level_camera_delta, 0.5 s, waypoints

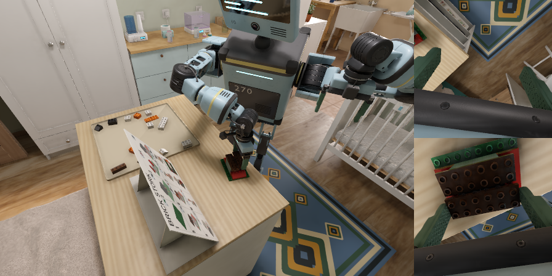R 154 676 619, -1 100 1, -25 -1 97, 95. L 441 398 573, 0 100 0, 89 0 -45, 110. Base. Camera 1583, 1 67 74, 100 -2 0

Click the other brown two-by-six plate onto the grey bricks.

R499516499500500500490 L500500500 B500500500
